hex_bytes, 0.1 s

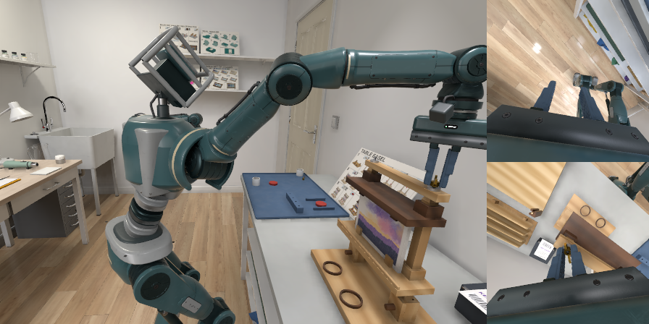R 385 153 449, 0 100 0, -78 0 62, 13. L -240 347 1246, -1 100 -1, 64 0 -77, 46. Base. Camera 514, 1 28 96, 100 -3 0

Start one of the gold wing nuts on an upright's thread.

800801800810803A7EFEF800800800800800800954800800800
